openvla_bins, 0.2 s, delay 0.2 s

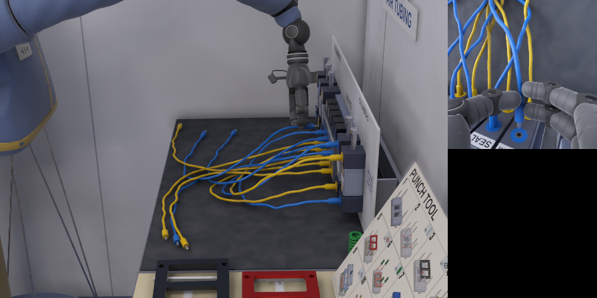R 216 -60 1906, 6 100 5, 4 -5 100, 1, tips 0 -13 159, 15 8 161, -15 13 160. Base. Camera 821, -3 -92 -40

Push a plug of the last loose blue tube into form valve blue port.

133 128 128 128 128 128 1 128 128 128 128 128 128 128 128 128 128 128 128
